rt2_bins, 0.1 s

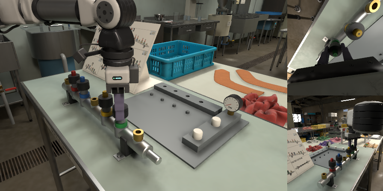R 542 -35 107, -1 0 -100, 72 70 0, 37. Base. Camera 262 -335 351, 70 56 -45, 63 -78 1

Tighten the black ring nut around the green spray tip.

0 128 128 128 128 128 128 130 128 128 128
